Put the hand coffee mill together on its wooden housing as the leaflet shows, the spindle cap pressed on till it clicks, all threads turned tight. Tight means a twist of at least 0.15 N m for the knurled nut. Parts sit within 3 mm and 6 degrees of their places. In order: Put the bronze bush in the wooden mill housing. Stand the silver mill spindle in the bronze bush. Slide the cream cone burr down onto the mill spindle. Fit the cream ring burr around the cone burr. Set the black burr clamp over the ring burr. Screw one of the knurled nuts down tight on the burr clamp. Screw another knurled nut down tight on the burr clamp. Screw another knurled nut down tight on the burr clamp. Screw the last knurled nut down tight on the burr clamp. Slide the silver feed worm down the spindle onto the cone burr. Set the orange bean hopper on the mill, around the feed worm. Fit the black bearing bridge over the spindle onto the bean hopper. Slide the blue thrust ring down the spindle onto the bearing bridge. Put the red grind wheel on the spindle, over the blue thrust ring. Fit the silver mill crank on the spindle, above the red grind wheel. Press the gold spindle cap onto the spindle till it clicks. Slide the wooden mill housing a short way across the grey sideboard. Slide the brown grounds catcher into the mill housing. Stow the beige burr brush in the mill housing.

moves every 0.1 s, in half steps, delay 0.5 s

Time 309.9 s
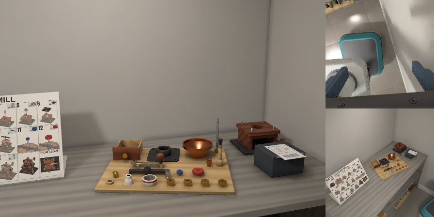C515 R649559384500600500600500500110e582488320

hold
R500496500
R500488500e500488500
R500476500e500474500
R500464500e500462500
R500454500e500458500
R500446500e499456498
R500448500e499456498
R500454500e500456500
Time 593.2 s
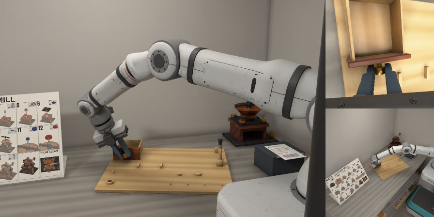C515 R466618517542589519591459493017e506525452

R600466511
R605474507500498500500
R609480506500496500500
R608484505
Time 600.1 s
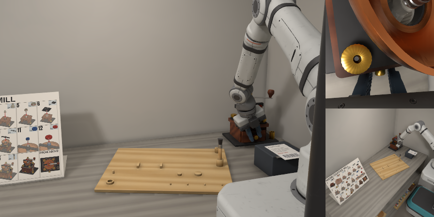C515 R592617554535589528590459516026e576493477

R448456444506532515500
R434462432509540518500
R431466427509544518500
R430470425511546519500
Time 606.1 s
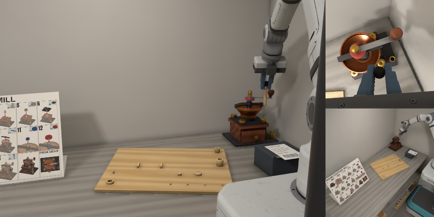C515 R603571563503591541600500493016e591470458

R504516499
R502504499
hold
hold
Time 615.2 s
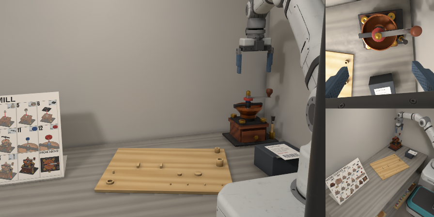C515 R589556565500600499599501514100e585486473

R501538504502500499466
R501532502
R500518500
R500506500
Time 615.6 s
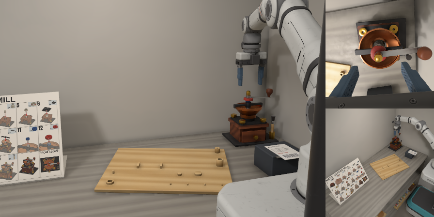C515 R589569572500600499599500517064e585499480

hold
hold
R504498499
R506500501
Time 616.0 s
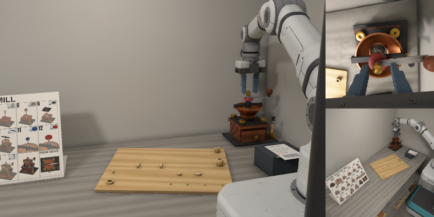C515 R589576573501600500599500517030e585501482

R508500501
R508500501
hold
R500498500
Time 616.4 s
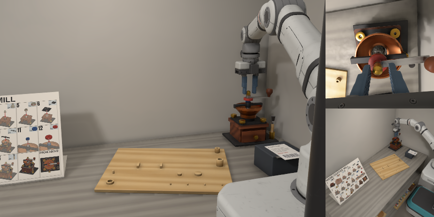C515 R589576573501600500599499517030e585501481

R494494499
R492488499
R494474495
R497460492500500500540
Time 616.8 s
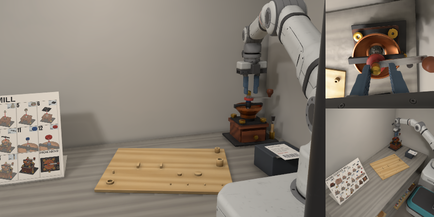C515 R590576573500600500599500517030e586501482

R500446480498502501540
R501436467500502500540
R503424453500504500540
R501418447500504500540
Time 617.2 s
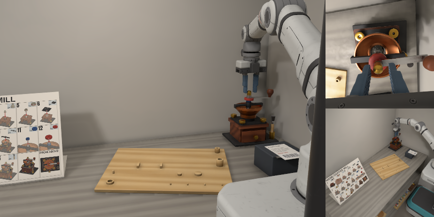C515 R589573573501600500599499517030e585500481

R502432456500504500540
R502454469498502501540
R501478484
hold
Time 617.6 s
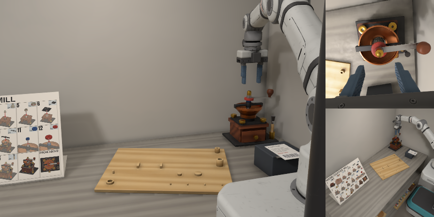C515 R589563568501600500599500516056e585493477

R500500500500500500500
hold
hold
hold
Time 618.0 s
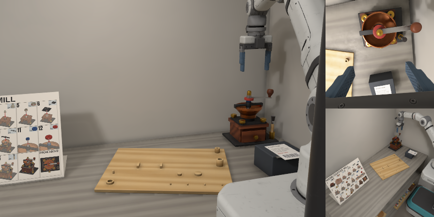C515 R589550560500600500599500514097e585480468

hold
hold
hold
hold
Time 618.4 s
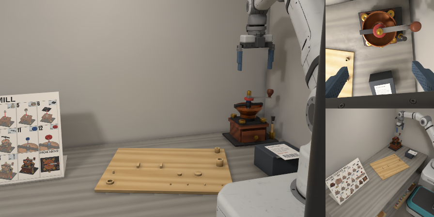C515 R589550560500600500599500514110e585480468

hold
hold
hold
hold
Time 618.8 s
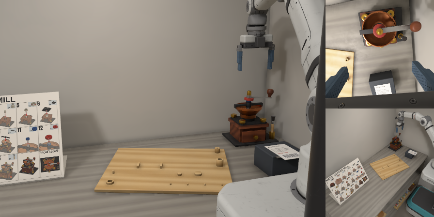C515 R589550560500600500599500514110e585480468

hold
hold
hold
hold
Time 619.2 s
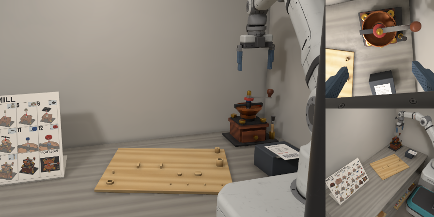C515 R589550560500600500599500514110e585480468

done
